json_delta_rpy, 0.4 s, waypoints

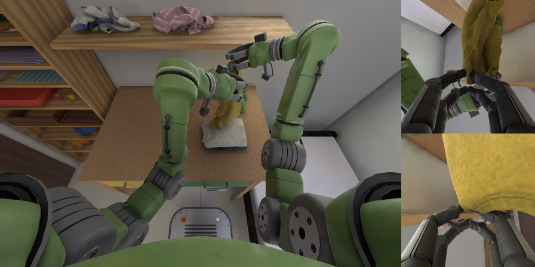R 625 -114 1206, 54 69 -49, -79 62 0, 1, tips 19 -9 144, 18 8 144, -18 6 143, -18 -4 143. L 479 -114 1206, 61 -63 -49, 72 70 0, 1, tips 18 8 146, 18 -10 145, -18 -5 145, -18 5 145. Base. Head 0 57. Camera 103 -1 1510, 54 0 -84, 0 -100 0

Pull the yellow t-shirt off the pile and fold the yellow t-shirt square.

{"right": {"position": {"x": -2.3, "y": 38.5, "z": 72.6}, "rotation": {"roll": 3.9, "pitch": -2.7, "yaw": 1.4}, "grip": 0.00, "thumb": {"thumb_x": -0.5, "thumb_y": 20.3, "thumb_z": -11.5}, "index": {"index_x": 0.0, "index_y": -29.0, "index_z": -17.9}, "middle": {"middle_x": 0.0, "middle_y": -26.9, "middle_z": -16.6}, "ring": {"ring_x": 0.0, "ring_y": 26.1, "ring_z": -17.0}}, "left": {"position": {"x": -2.2, "y": 41.0, "z": 73.4}, "rotation": {"roll": -3.3, "pitch": -3.0, "yaw": -3.4}, "grip": 0.00, "thumb": {"thumb_x": -0.1, "thumb_y": -10.7, "thumb_z": -5.0}, "index": {"index_x": 0.0, "index_y": 12.5, "index_z": -5.7}, "middle": {"middle_x": 0.0, "middle_y": 14.9, "middle_z": -7.2}, "ring": {"ring_x": 0.0, "ring_y": -15.0, "ring_z": -7.2}}, "base": {"forward": 0.0, "left": 0.1, "turn_left": 0.0}}
